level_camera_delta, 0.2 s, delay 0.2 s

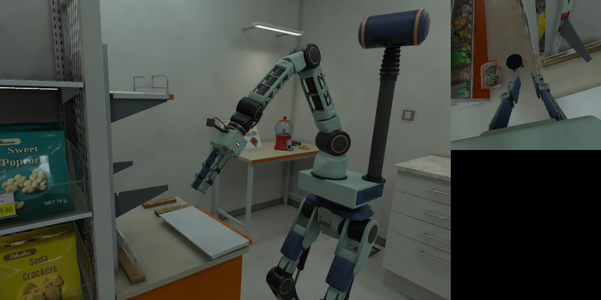R -63 270 798, -51 77 -39, -56 5 83, 31. Base. Camera 585, 1 20 98, 100 -3 0

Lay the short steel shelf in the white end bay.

R521550577475507485500 B500500500
